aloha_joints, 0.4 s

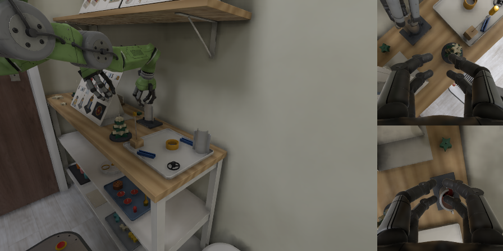R joints -16 15 52 26 47 -96 60, 611 37 120, 13 35 -93, 96 -27 3, 9, tips 18 -13 146, 18 12 146, -18 14 146, -18 -13 146. L joints -7 -41 64 93 56 -113 90, 439 67 182, 32 -38 -87, -76 -65 0, 27, tips 18 22 147, 18 -21 147, -18 -21 147, -18 21 147. Torso joints 782. Base. Camera 19 -691 403, 74 54 -40, 61 -79 7
[-0.131, -0.721, 1.115, 1.626, 0.986, -1.970, 1.564, 0.21, 0.018, 0.022, 0.147, 0.018, -0.021, 0.147, -0.018, -0.021, 0.147, -0.018, 0.021, 0.147, -0.285, 0.254, 0.915, 0.460, 0.822, -1.681, 1.046, 0.07, 0.018, -0.013, 0.146, 0.018, 0.012, 0.146, -0.018, 0.014, 0.146, -0.018, -0.013, 0.146, 0.782, 0.000, 0.000, 0.000]

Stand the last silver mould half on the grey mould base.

[-0.131, -0.722, 1.115, 1.627, 0.986, -1.970, 1.564, 0.22, 0.018, 0.022, 0.147, 0.018, -0.021, 0.147, -0.018, -0.022, 0.147, -0.018, 0.022, 0.147, -0.285, 0.240, 0.963, 0.463, 0.837, -1.726, 1.071, 0.09, 0.018, -0.015, 0.146, 0.018, 0.015, 0.146, -0.018, 0.015, 0.146, -0.018, -0.015, 0.146, 0.782, 0.000, 0.000, 0.000]
